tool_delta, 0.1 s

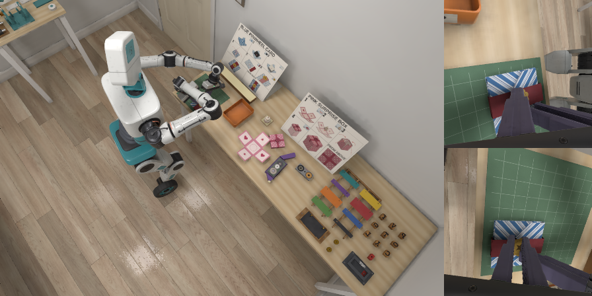R -88 1594 969, 33 93 14, 71 -34 62, 13. L -43 1606 960, -31 86 -40, -65 -50 -57, 0. Base. Camera 1634, 4 93 38, 100 -4 0

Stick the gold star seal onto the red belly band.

R499501491500500500500 L500499501500500500501 B500500500
